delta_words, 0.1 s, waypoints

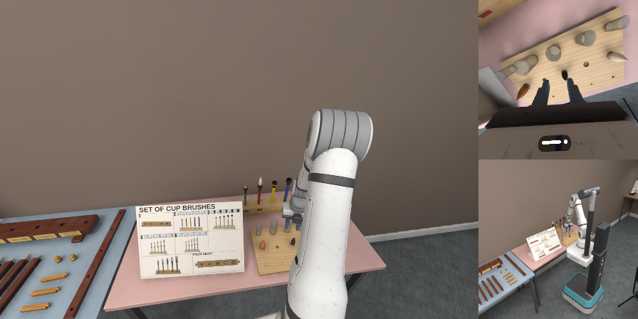R 233 693 500, -1 100 0, 99 1 -17, 35. Base. Camera 819, 0 56 83, 100 0 0

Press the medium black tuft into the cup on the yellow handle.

R right 16 down 29 near 20 tipaway 0 B499500500
